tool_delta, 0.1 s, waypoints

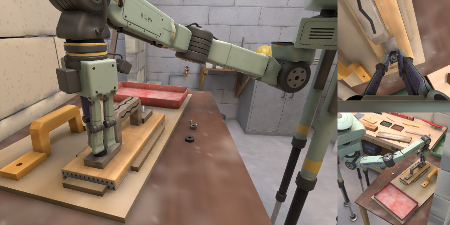R -130 191 333, 0 100 0, 78 0 -62, 21. Base. Camera 1169, 1 38 93, 100 -2 0

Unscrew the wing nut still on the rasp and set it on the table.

R500500495500500502499 B500500500
